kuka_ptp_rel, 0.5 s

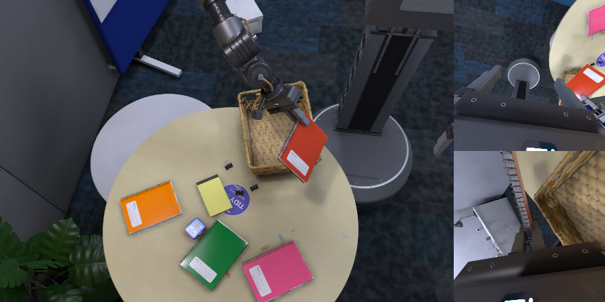R joints 46 83 -76 126 -31 7 -39, 364 -309 941, 22 68 -70, -21 -67 -72, 11. L joints 130 -3 -130 94 -46 38 -173, 518 34 1134, 0 0 -100, 0 -100 0, 110. Torso joints 799. Camera 972 -365 1879, -45 -14 -88, -17 98 -6

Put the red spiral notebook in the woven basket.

R: PTP_REL {A1 1.44, A2 4.25, A3 1.71, A4 -7.45, A5 -21.78, A6 19.33, A7 -31.57}
R: GRIP(0.4)
